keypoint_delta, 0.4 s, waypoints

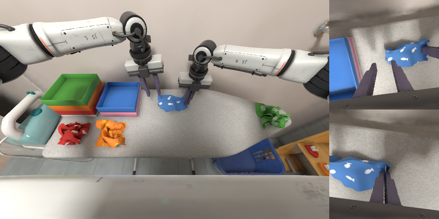R 114 447 363, -7 100 0, 100 7 0, 4. L -51 373 357, 14 99 0, 99 -14 0, 39. Base. Head 0 55. Camera 1341, 0 82 57, 100 0 0

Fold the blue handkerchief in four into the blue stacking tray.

R514494499460497501539504501 L500500500 B500500500 E500500
